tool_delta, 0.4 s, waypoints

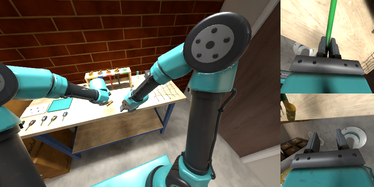R -107 535 405, -55 82 17, 82 49 31, 48. L -267 519 491, -13 92 38, 72 -18 67, 13. Camera 626, 0 69 73, 100 0 0

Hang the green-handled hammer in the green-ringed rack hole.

R518462510517527515500 L508507479504492465487
